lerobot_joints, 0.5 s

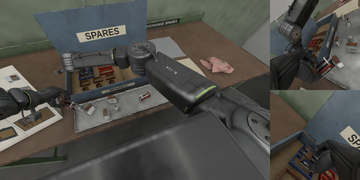R joints 82 -8 -98 60 41 -68 82, 624 129 90, 14 0 -99, 99 0 14, 21, tips 12 21 104, 20 54 106, 5 55 105, -9 36 47, -18 35 43. L joints 112 77 -121 138 67 -46 31, 403 205 137, 0 0 -100, -79 61 0, 21, tips 13 -22 104, 21 -55 105, 5 -54 105, -9 -35 47, -18 -35 43. Torso joints 689. Base. Head -20 58. Camera 119 -21 545, 50 -18 -85, -34 -94 0
{"right_j1.pos": 82.0, "right_j2.pos": -7.6, "right_j3.pos": -97.8, "right_j4.pos": 59.9, "right_j5.pos": 40.9, "right_j6.pos": -67.6, "right_j7.pos": 81.7, "right_grip.pos": 26, "right_thumb_x.pos": 12.4, "right_thumb_y.pos": 21.0, "right_thumb_z.pos": 104.4, "right_index_x.pos": 20.2, "right_index_y.pos": 54.1, "right_index_z.pos": 105.6, "right_middle_x.pos": 5.3, "right_middle_y.pos": 54.7, "right_middle_z.pos": 105.1, "right_ring_x.pos": -8.9, "right_ring_y.pos": 36.2, "right_ring_z.pos": 47.3, "right_little_x.pos": -18.2, "right_little_y.pos": 35.1, "right_little_z.pos": 43.0, "left_j1.pos": 111.6, "left_j2.pos": 77.4, "left_j3.pos": -121.3, "left_j4.pos": 137.9, "left_j5.pos": 66.9, "left_j6.pos": -46.4, "left_j7.pos": 30.9, "left_grip.pos": 26, "left_thumb_x.pos": 13.4, "left_thumb_y.pos": -21.7, "left_thumb_z.pos": 104.4, "left_index_x.pos": 20.5, "left_index_y.pos": -55.4, "left_index_z.pos": 105.2, "left_middle_x.pos": 5.0, "left_middle_y.pos": -54.5, "left_middle_z.pos": 105.2, "left_ring_x.pos": -8.8, "left_ring_y.pos": -35.0, "left_ring_z.pos": 47.2, "left_little_x.pos": -18.2, "left_little_y.pos": -34.8, "left_little_z.pos": 42.8, "t1.pos": 689.2, "forward.pos": 0.0, "left.pos": 0.0, "turn_left.pos": 0.0, "pan.pos": -19.9, "tilt.pos": 58.0}

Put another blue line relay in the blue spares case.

{"right_j1.pos": 78.8, "right_j2.pos": -7.5, "right_j3.pos": -96.0, "right_j4.pos": 58.9, "right_j5.pos": 36.6, "right_j6.pos": -66.2, "right_j7.pos": 81.4, "right_grip.pos": 7, "right_thumb_x.pos": 14.4, "right_thumb_y.pos": 43.0, "right_thumb_z.pos": 97.5, "right_index_x.pos": 18.1, "right_index_y.pos": 43.2, "right_index_z.pos": 102.3, "right_middle_x.pos": 4.8, "right_middle_y.pos": 46.1, "right_middle_z.pos": 101.6, "right_ring_x.pos": -9.1, "right_ring_y.pos": 36.5, "right_ring_z.pos": 47.2, "right_little_x.pos": -17.3, "right_little_y.pos": 34.3, "right_little_z.pos": 43.6, "left_j1.pos": 111.8, "left_j2.pos": 77.5, "left_j3.pos": -121.1, "left_j4.pos": 138.0, "left_j5.pos": 67.3, "left_j6.pos": -46.6, "left_j7.pos": 30.7, "left_grip.pos": 8, "left_thumb_x.pos": 14.5, "left_thumb_y.pos": -41.9, "left_thumb_z.pos": 97.6, "left_index_x.pos": 19.4, "left_index_y.pos": -47.2, "left_index_z.pos": 103.0, "left_middle_x.pos": 4.5, "left_middle_y.pos": -41.7, "left_middle_z.pos": 99.5, "left_ring_x.pos": -9.0, "left_ring_y.pos": -35.2, "left_ring_z.pos": 47.0, "left_little_x.pos": -17.9, "left_little_y.pos": -34.9, "left_little_z.pos": 42.7, "t1.pos": 687.9, "forward.pos": -0.1, "left.pos": 0.0, "turn_left.pos": 0.0, "pan.pos": -19.8, "tilt.pos": 58.0}
